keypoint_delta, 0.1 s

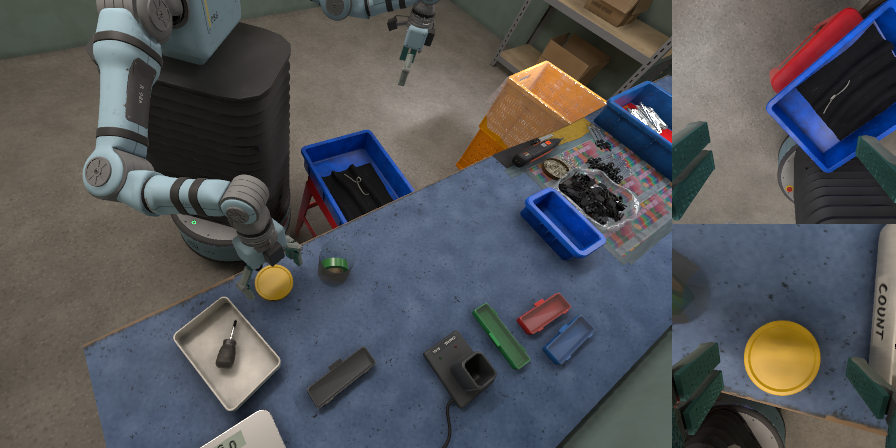R -51 655 265, 16 98 -15, -68 0 -73, 108. L 282 574 914, 0 100 0, -24 0 -97, 120. Camera 704, 11 85 52, 99 -13 0

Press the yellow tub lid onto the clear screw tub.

R499502500500499500499499500 L500500500
